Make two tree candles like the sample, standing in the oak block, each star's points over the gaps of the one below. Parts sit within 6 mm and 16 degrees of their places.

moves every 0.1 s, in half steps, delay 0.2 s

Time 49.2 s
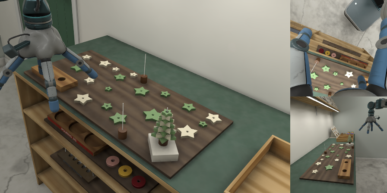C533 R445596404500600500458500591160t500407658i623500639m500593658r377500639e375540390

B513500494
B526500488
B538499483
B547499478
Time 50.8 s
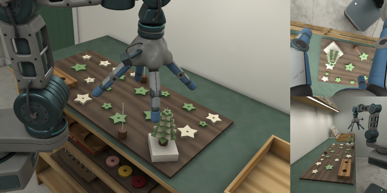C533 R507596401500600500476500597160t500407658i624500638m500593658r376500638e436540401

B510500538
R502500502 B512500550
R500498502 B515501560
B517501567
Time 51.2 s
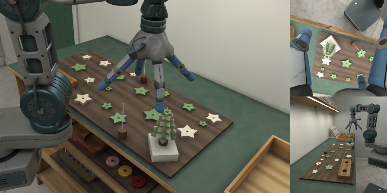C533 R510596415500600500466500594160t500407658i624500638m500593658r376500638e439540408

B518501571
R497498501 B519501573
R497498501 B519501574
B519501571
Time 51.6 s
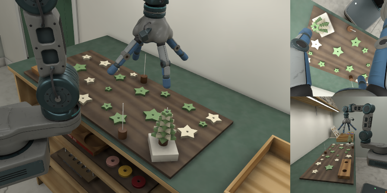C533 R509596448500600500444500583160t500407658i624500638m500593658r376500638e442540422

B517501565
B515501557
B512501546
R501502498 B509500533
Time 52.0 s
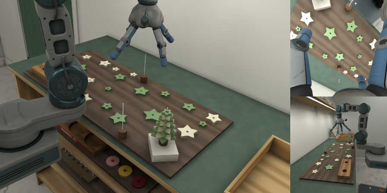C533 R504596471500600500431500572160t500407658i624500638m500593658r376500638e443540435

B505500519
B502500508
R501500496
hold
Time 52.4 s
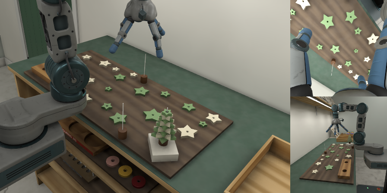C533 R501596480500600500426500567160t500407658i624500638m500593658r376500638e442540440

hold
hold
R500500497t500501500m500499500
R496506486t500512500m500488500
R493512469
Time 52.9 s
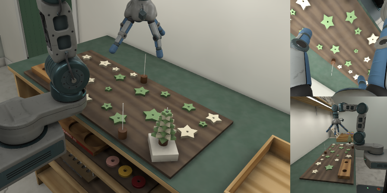C533 R502596479500600500426500567160t500407658i624500638m500593658r376500638e442540439

R491514457t500511499m500489499
R489518450t500511499m500490499
R486520444t500512500m500489500
R486522438t500513500m500488500
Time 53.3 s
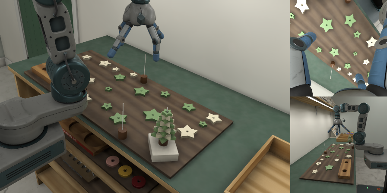C533 R500599472500600501426500567140t500421657i624500638m500580658r376500638e438541435

R485522436t500513500m500488500
R484524434t500512500m500488500
R483524433t500512500m500488500
R484524434t500512500m500488500
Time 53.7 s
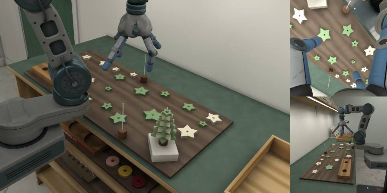C533 R497604457500600501426500567106t500439657i624500638m500564658r376500638e431543428

R486524436t500512500m500488500e467516489
R486524436t500512500m500488500e469516496
R486524436t500512500m500488500e471516493
R487522437t500512500m500488500
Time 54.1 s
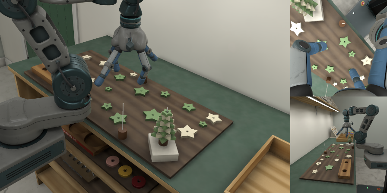C533 R493610443500600501426500567077t500454657i624500638m500550658r376500638e423547425

R487520445t500512500m500488500
R488516454t500512500m500487500
R491514462t500512500m500487500
R494510471t500505500m500487500
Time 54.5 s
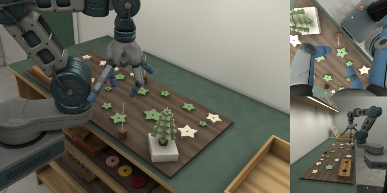C533 R491614432500600501426500567051t500468658i624500638m500538658r376500638e419550423

R498506485t500505500m500492500
R498502496m500494500
Rt500504499m500495498
Rt500510496i497500502m500486494r503500502
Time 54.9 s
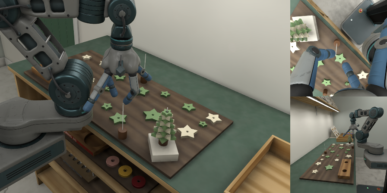C533 R490616427500600500426500567027t500478658i624500638m500524658r376500638e418551423

R500502500t500501500i500500499m500499500r500500499
R508518500t500497501i501500499r499500499
R515532498t500495502
R513532498
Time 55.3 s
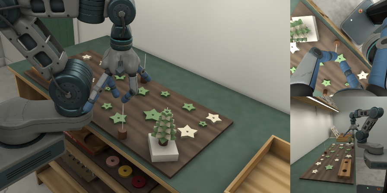C533 R490617427500600500426500567019t500481657i623500638m500519656r377500638e418551422

R503522500
R499516501
R500516500
R501518499
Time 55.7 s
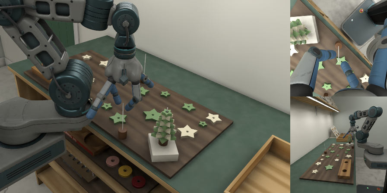C533 R492623427500600500426500567023t500479657i624500638m500521657r376500638e420549422

R500518500e502498510
R499518501e501498520
R501516501e503496530
R506516503e512488565
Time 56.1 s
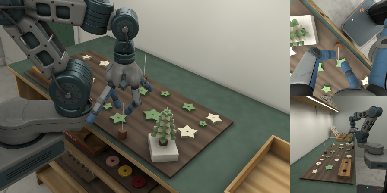C533 R492626427500600500426500567023t500479657i624500638m500521657r376500638e421549424

R503518503e519482598
R496530502e523478599
R496554499e541472580
R498570496e554470554
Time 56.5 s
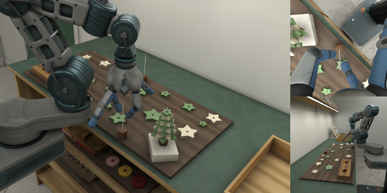C533 R492632427500600500426499567023t500479657i624500638m500521657r376500638e425545441

R499562499e547478529
R497538500e527488511
R499516499
hold
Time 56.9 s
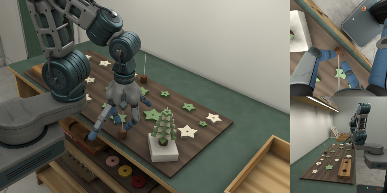C533 R492644427500600501426499567023t500479657i624500638m500521657r376500638e435540449

hold
hold
R500504500t500505500m500495500
R501506501
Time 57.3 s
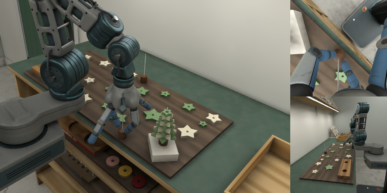C533 R492644426500600500426500567023t500479657i624500638m500521657r376500638e435540449

Rt500505500m500495500
Rt500501499m500499499
Rt500505497i497500502m500492496r503500502
R500502500t500507497i495500505m500490495r505500505
Ri494500505m500490496r506500505
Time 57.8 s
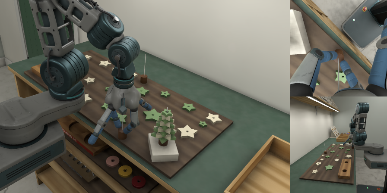C533 R492645427500600500426500567014t500484657i624500638m500517657r376500638e435540448

Rt500506498i494500505m500491496r506500505
Rt500506497i494500505m500489495r506500505
R499500501t500507496i493500505m500488494r507500505
R495490506t500508496i494500504m500487493r506500504e491500513
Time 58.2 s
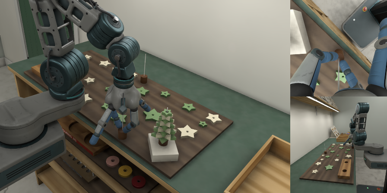C533 R492645427500600500426500567011t500485656i617500644m500515656r383500644e435540448

R488478513e479500524
R468476536t500509495i495500503m500485492r505500503e454502536
R449480559t500510495i495500503m500484491r505500503e430504545
R436482574t500511494i494500504m500482490r506500504e413504542
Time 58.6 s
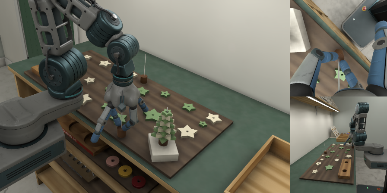C533 R490642429500600500426500567011t500485656i611500648m500515656r389500648e430541453

R432480578e408502533
R430482577t500512494i495500503m500480489r505500503e407500519
R432482578t500513493i496500502m500479488r504500502e410502504
R433482577t500514492m500478487r504500502e415500493
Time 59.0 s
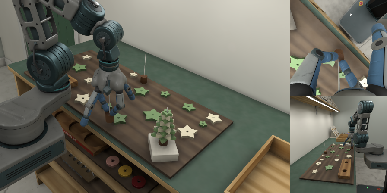C533 R476638444501600500426500567010t500486656i605500652m500515657r395500652e410541460

R433482577i496500502r504500502e424498482
R432482578
R432482581501500501500
R432482578i498500501r502500501e454496464
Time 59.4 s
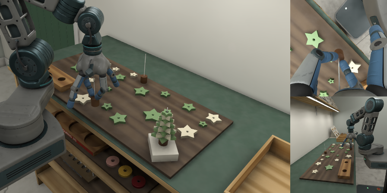C533 R460633463501600499426501568010t500486656i600500655m500515657r400500655e393541457

R432484578e467494465
R430486580e479496467
R432490581
R433500580
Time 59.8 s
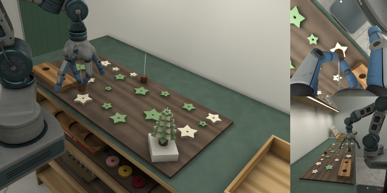C533 R445630480500600499427501568010t500486656i598500655m500515657r402500656e385541448

R434510578
R436522574
R441528568
R454526553
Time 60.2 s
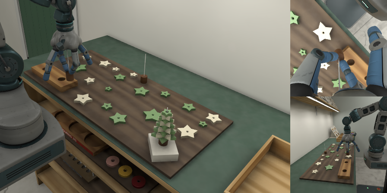C533 R430632497501600499426501568010t500486656i598500656m500515657r402500656e386540447

R469520537
R485510519
hold
hold
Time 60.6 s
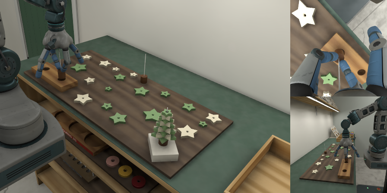C533 R423636505500600500426501568010t500486656i598500656m500515657r402500656e389539450

hold
hold
hold
R503500500
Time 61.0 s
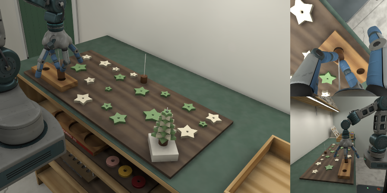C533 R423636505500600500426500568010t500486656i598500656m500515657r402500656e389539450

hold
hold
hold
R500508500
R499514499
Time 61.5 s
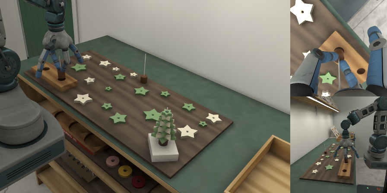C533 R423636505500600500426500568010t500486656i598500656m500515657r402500656e389539450

R499518499
R499520499
R500520500
R501518501
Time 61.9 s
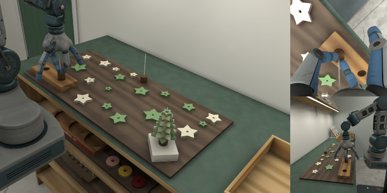C533 R423640505500600500426500568010t500486656i598500656m500515657r402500656e390539452

R500512500
hold
hold
hold
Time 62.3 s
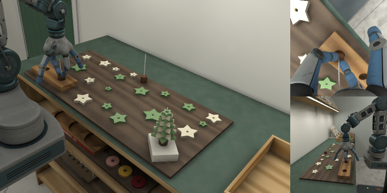C533 R423642505500600500426500568010t500486656i598500656m500515657r402500656e391540453

Rt500512493i502500499m500480488r498500499
R501502499t500505497i512500493m500490494r488500493
Rt500496500i518500489m500502499r485500491
R501498501t500493502i518500488m500506501r482500488
R501480501t500492502i516500488m500507502r483500488
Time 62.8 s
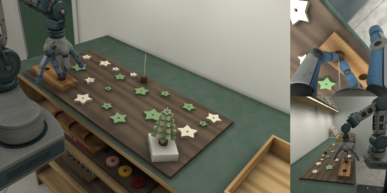C533 R423643505500600500426500567012t500484656i611500648m500515656r390500649e391540453

R500460500t500496501r489500492
R499432499r493500494
R500408500
R504396501m500500499
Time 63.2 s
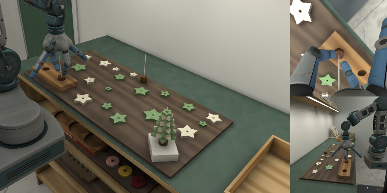C533 R423634505500600501426500568024t500478657i623500639m500522658r377500639e388540449

R514398502
R547428508e512500519
R580462513
R603490518
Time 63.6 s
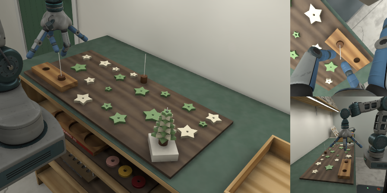C533 R427614506501600501426500567024t500479657i624500638m500521657r376500638e387540446

R611502517
R611504517m500500501
R608504517
R610506516
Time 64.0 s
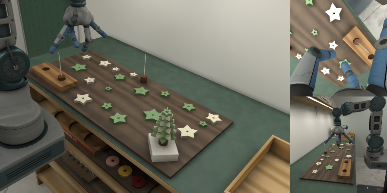C533 R453613510500600500426500567024t500479657i624500638m500522657r376500638e400540458

R610506516
R608504517
R608504517
R608504517
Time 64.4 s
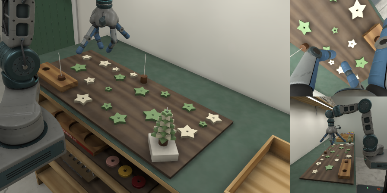C533 R473614513500600500426500567024t500479657i624500638m500522658r376500638e418542468

R607504516
R605506515
R600506515e582534531
R578504512e565530524
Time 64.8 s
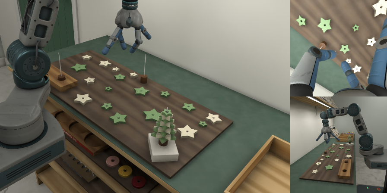C533 R496615517500600500426500567024t500479657i624500638m500522658r376500638e438546476

R551502509
R526500504
hold
hold
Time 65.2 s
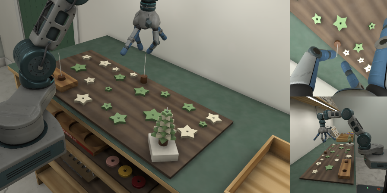C533 R509616519499600500426500568024t500479657i624500638m500522658r376500638e449551479

hold
hold
hold
hold
hold
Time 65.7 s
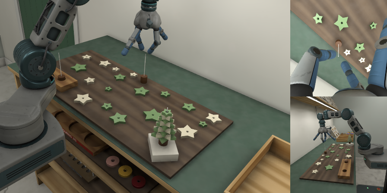C533 R509616519500600500426500568024t500479657i624500638m500522658r376500638e448551479

hold
R500520500
R500544500
R500568500
R501582499
R500588500
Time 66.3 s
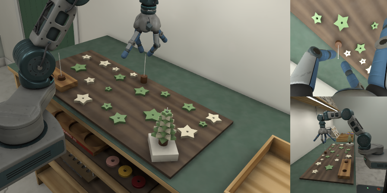C533 R509624519500600500426500568024t500479657i624500638m500522658r376500638e449552480

R500584500
R500564500
R499544499
R499522499
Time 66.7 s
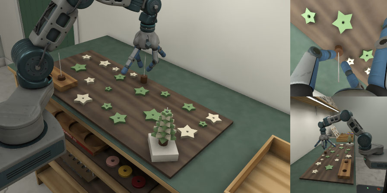C533 R509641519500600500426500567024t500479657i624500638m500522658r376500638e451555482

hold
hold
hold
R500502500t500505500m500494500
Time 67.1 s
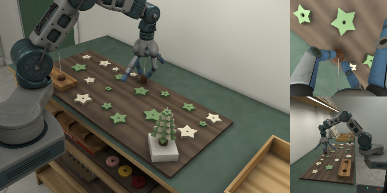C533 R509644519500600500426500567024t500479657i624500638m500522658r376500638e451556482

R500506500
Rt500505500m500494500
Rt500505500m500499499
Rt500505500
Rt500506500
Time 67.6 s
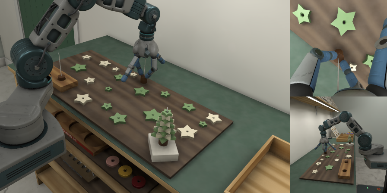C533 R509645519500600500426500567015t500483658i624500638m500517658r376500638e451556482

Rt500506499
Rt500506499
Rt500504498m500496498
R496502502t500509494i498500502m500486493r503500503
